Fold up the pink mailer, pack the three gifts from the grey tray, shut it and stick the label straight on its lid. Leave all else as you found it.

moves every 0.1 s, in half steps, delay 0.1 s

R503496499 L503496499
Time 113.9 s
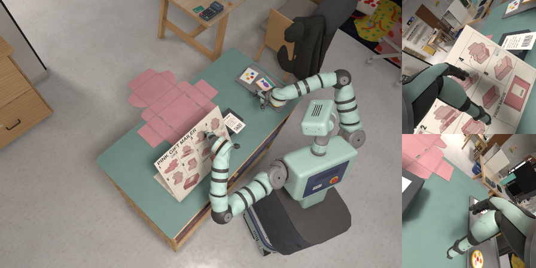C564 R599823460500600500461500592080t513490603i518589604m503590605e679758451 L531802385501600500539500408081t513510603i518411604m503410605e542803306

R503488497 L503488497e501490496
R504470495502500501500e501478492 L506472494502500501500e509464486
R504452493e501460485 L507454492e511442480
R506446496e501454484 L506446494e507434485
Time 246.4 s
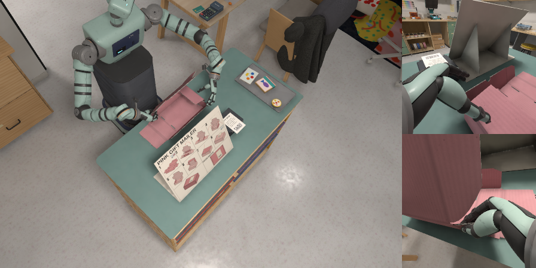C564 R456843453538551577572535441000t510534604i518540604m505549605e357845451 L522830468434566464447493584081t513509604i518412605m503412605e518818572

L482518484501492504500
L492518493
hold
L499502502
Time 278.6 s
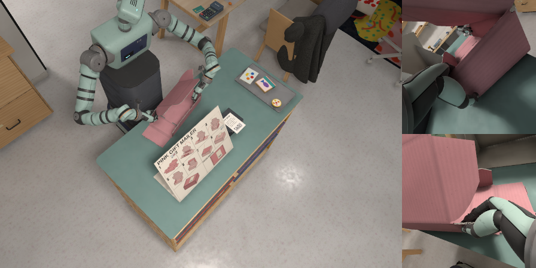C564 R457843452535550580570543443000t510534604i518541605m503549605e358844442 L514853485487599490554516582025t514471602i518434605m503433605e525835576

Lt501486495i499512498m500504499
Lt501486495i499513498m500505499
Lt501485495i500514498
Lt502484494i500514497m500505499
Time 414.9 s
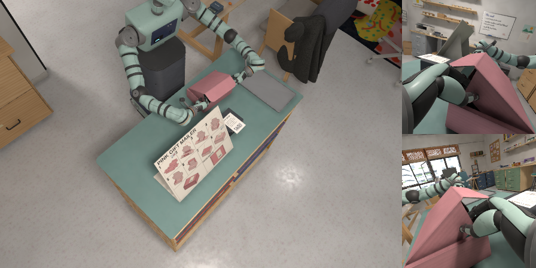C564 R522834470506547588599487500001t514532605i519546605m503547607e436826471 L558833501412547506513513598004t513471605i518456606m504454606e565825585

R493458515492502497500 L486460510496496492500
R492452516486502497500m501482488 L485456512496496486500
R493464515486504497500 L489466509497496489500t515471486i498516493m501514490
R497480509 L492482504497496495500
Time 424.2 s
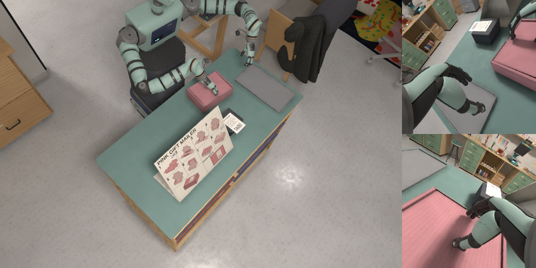C564 R536834488522595522565503424052t513507604i518571605m504572605e444810469 L581813527474596512464479591052t512493605i518428605m504428605e578794611

R449454496482454496500t500512500i500488500m500488500 L511444586506472494500
R437466492478444495500t500510500i500488500m500488500 L513438593506472494500
R434478490478440495500t500509500i500489500m500488500e427518486 L514438591506470494500
R434482489478438495500t500509500i500494500m500494500 L516442592508470494500
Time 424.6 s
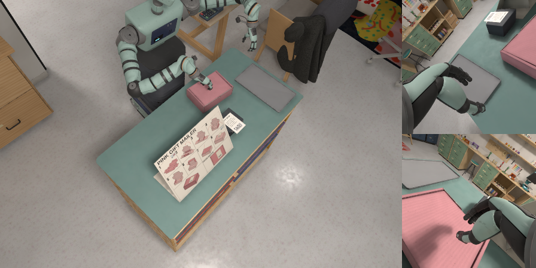C564 R526826487518597516587492451023t513521604i518556606m504557606e433808465 L584802546476597510445478581052t512493605i518428605m504428605e576784626

R436484489478438495500t500503500i500496500m500495500 L517442594508470494500
R435484491478438495500t500503500 L517440594508470494500
R437484492478440495500t500502499i500497499m500498499 L517438594508470494500
R449486494482452496500t501509497i500493497m500496498 L515440594508470494500
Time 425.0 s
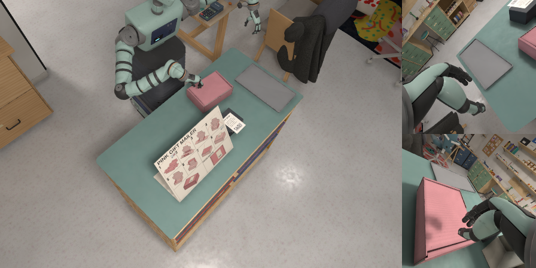C564 R512822484517598507599483497011t513526604i518550606m504551606e417810463 L588789566478597510427477565052t512493605i518428605m504428605e570774642

R462490494488466498500t500501500i500499500m500499500 L514442589506472494500
R480494497494480500500t500504499i500497499m500498499 L513452574506476494500
R494496500t501509497i499495498m500497499 L509466554506482496500
Rt500498501i500503501m500501501 L506480527
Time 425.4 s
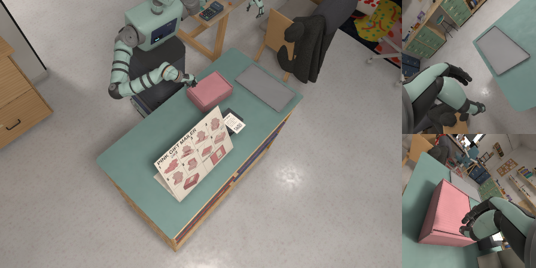C564 R505821483517598503596482521003t513532603i518546604m504548604e409810463 L591779583480598510415478548052t512493605i518428605m504428605e564769651

R498498499 L501492509
Rm500503501
hold
hold
hold
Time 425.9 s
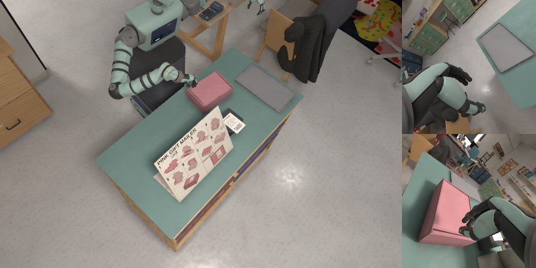C564 R505821483517599503596483521008t513529604i518550605m504550605e409810463 L592777585480597511414478546052t512493605i518428605m504428605e563769652

B500500497
B501500490
B502501479
B503502468
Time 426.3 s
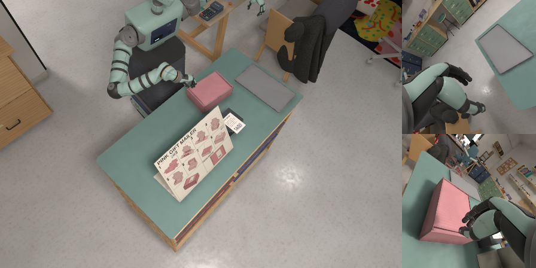C564 R503821482517599503597483519008t513529604i518550605m504550605e408810464 L592777582481598511415478548052t512493605i518428605m504428605e564769651

B505502458
B506502449
B506502441
B507502435
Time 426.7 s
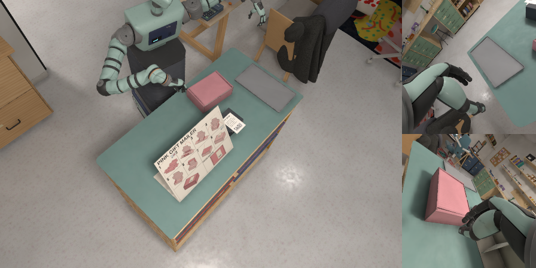C564 R489821473517599500598483505008t513529604i518550605m504550605e394810468 L591778560482597514423478559052t512493605i518428605m504428605e572769634

B508503429
B508503425
B508503423
B508503423
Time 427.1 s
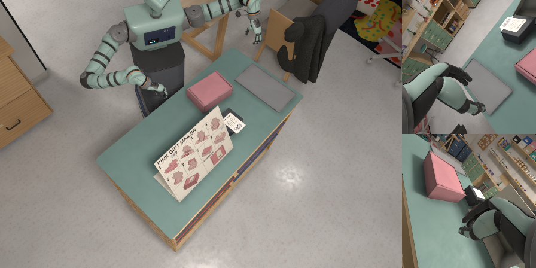C564 R464821464517599497597483483008t513529604i518550605m504550605e370810479 L582777526486597517438478575052t512493605i518428605m504428605e580769603

B508503424
B508502426
B508502431
B507503437
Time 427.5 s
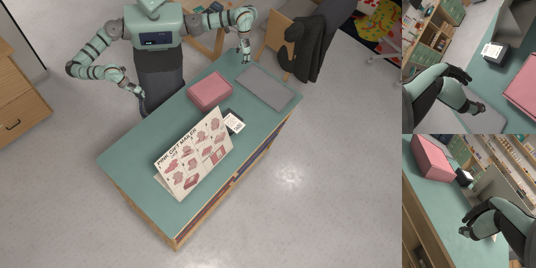C564 R436821460516599493591483461008t513529604i518550605m504550605e348810497 L565777494490597520456478587052t512493605i518428605m504428605e581769569

B506503444
B505502453
B504501462
B503501472
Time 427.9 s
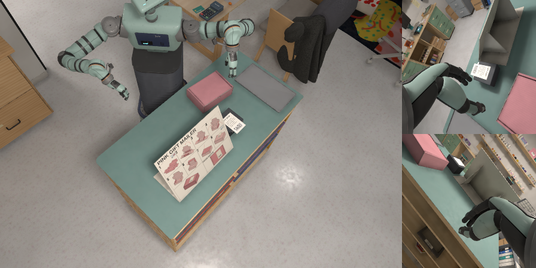C564 R416821461514599490583483447008t513529604i518550605m504550605e335810513 L549777474494597521471478593052t512493605i518428605m504428605e576769544

B501501483
B500501493
B501502491
B503505480
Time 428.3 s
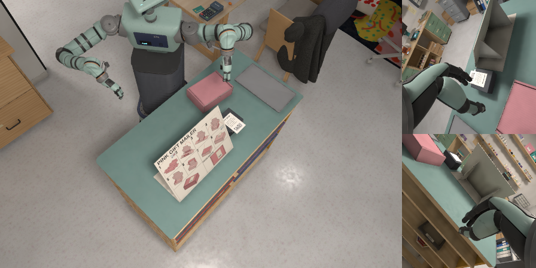C564 R410821463514598490581483443008t513529604i518550605m504550605e331810519 L544777469495597522475478594052t512493605i518428605m504428605e574769536

B504509466
B505512453
B507515442
B508517435
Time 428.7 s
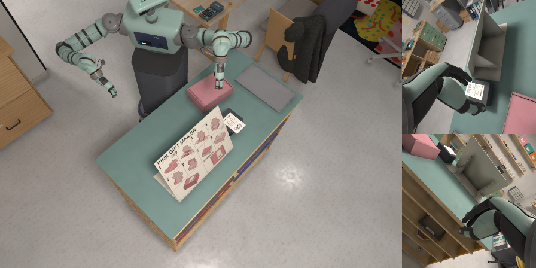C564 R400821466513599488573483434008t513529604i518550605m504550605e328810529 L533777456497597522487478597052t512493605i518428605m504428605e572769521

B509518430
B509519428
B509519428
B508517432
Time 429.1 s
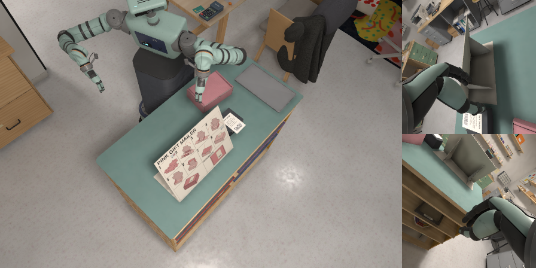C564 R383821474510599486558483420008t513529604i518550605m504550605e326810551 L511777436502597522508478597052t512493605i518428605m504428605e563769493

B507515439
B506513448
B505511459
B503508471
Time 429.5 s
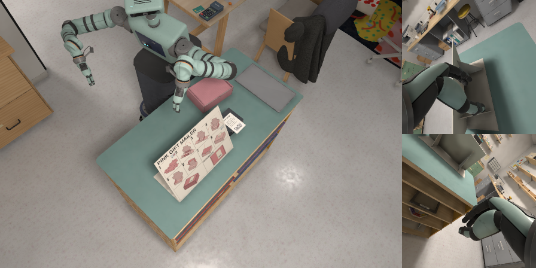C564 R370821484507599484542483411008t513529604i518550605m504550605e328810571 L489777424506597522525478594052t512493605i518428605m504428605e549769469

B502504485
hold
hold
hold
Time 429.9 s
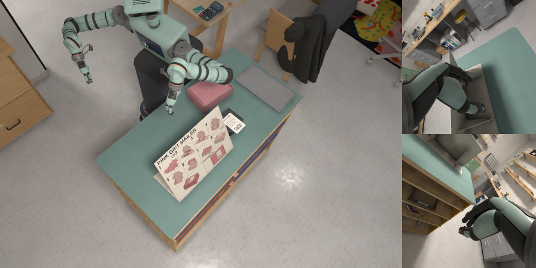C564 R367821486506599484539483409008t513529604i518550605m504550605e329810577 L484777421507597521529478593052t512493605i518428605m504428605e545769462

hold
hold
L525496502500496500500
L552494503501492498500
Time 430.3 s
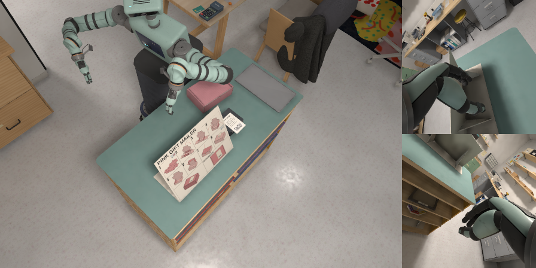C564 R367821486506599484539483409008t513529604i518550605m504550605e329810576 L485777421507597521528478593052t512493605i518428605m504428605e545769462

L587490506501488498500
L612488506501482496500
L627488504501480496500
L630492503501480496500
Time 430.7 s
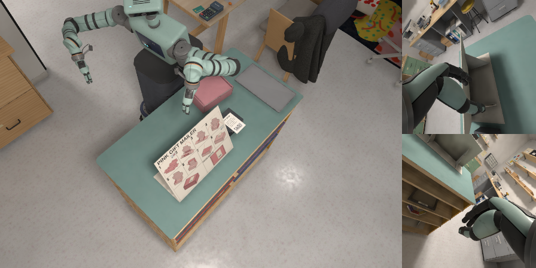C564 R368821486506598484539483410008t513529604i518550605m504550605e329810576 L505776422506597523517477596052t512493605i518428605m504428605e554767473

L628500503503476497500e532502557
L623512503507472498500e525506546
L618528501513470500500e521506539
L609544501516466503500e515506532
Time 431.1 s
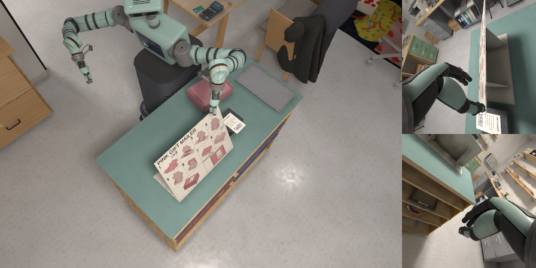C564 R367821486506599484539483410008t513529604i518550605m504550605e329810576 L533778422501596528499472596052t512493605i518428605m504428605e561767488

L599560501519462506500e511506523
L586572501520460509500e508510513
L576580500524460510500
L570586500525460513500
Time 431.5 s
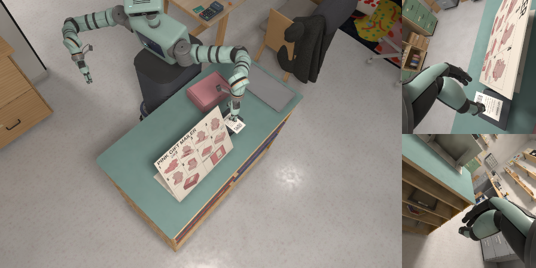C564 R368821486506599484539483410008t513529604i518550605m504550605e329810576 L554792423485590540475457587052t512493605i518428605m504428605e565769494

L565586501523460512500
L565588503523460512500
L565588503523460512500e493516464
L563584502523462512500
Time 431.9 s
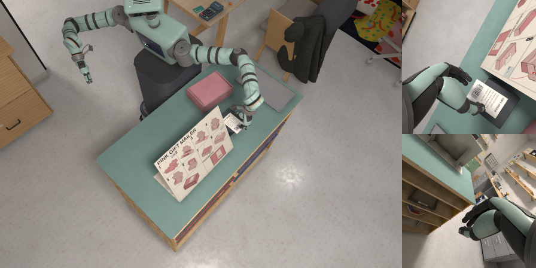C564 R368821486506599484539483410008t513529604i518550605m504550605e329810576 L568812423462579548456438566052t512493605i518428605m504428605e564770491

L550568502520470509500
L535548503513478504500
L518522504506488502500
hold
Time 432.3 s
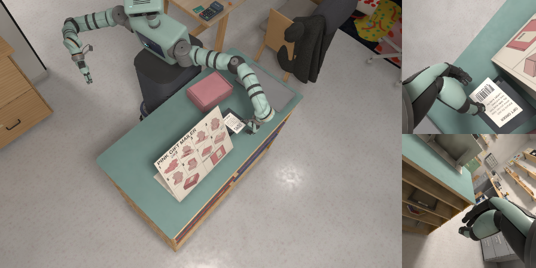C564 R368821486506599484539483409008t513529604i518550605m504550605e329810576 L578826423447569549449428547052t512493605i518428605m504428605e561773482

hold
hold
hold
hold
L497496501
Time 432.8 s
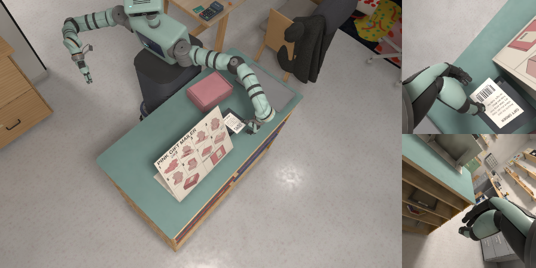C564 R368821486506599484539483410008t513529604i518550605m504550605e329810576 L578826423446569548449428546052t512493605i518428605m504428605e561773481

hold
L497496501
hold
hold
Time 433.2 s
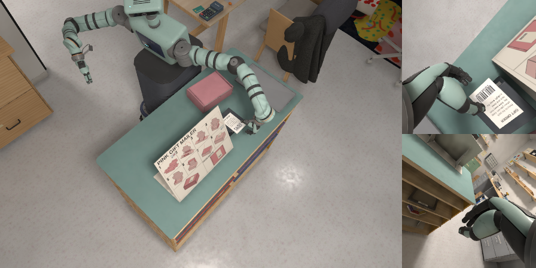C564 R368821486506599484539483410008t513529604i518550605m504550605e329810576 L577826423446569549449428547052t512493605i518428605m504428605e561773481

hold
L501506504t500496500i500504500m500505500
L501518503502500501500
L504526501505500504500t500496500i500505500m500505500
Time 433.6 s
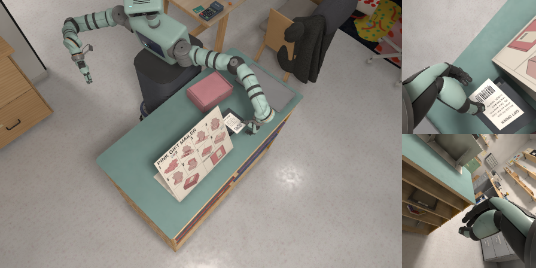C564 R368821486506599484539483410008t513529604i518550605m504550605e329810576 L578827423446569549449428546049t512492605i518430606m504430605e561774481

L502534501504502506500t500496500i500505500m500505500
L501536503503502505500t500496500i500505500m500505500
L498530506503500503500t500496500i500505500m500505500
L489520513t500496500i500506500m500505500e511516510
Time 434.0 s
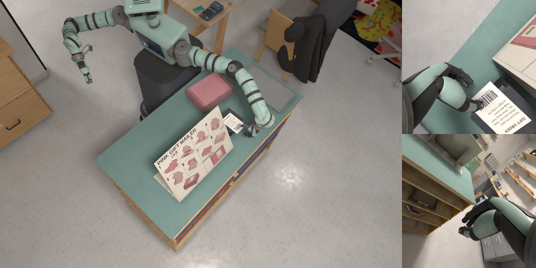C564 R368821486506599484539483409008t513529604i518550605m504550605e329810576 L578835423444565551452424544038t513487605i518436606m504437605e559776477

L482510521502500501500t500495500i500506500m500505500
L482502523t500495500i500506500m500505500
L485498518t500495500i500506500m499505500
L490496511t500495500i500506500m499505500
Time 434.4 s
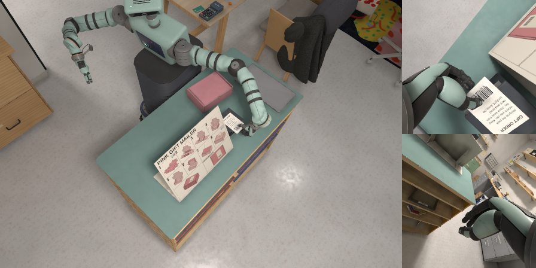C564 R368821486506599484539483410008t513529604i518550605m504550605e329810576 L575838426444564552452423543026t513482605i518443606m504443605e562778481

Lt500494500i500506500m500505500
Lt500494500i500506500m500505500
Lt500494500i500506500m500506500
L499496502t500494500i500507500m500506500
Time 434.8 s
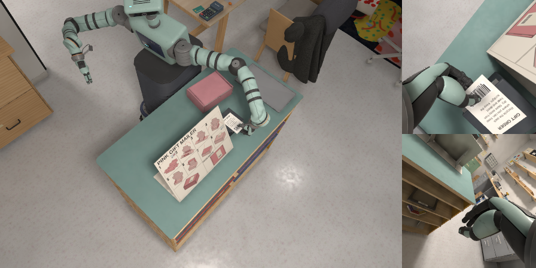C564 R368821486506599484539483409008t513529604i518550605m504550605e329810576 L574838427444564552453423543013t513475605i518451606m503449606e563778483

Lt500494500i500507500m500506500
Lt500494499m500506499
Lt500498499m500501499
Lt501492497i499505498m500501499
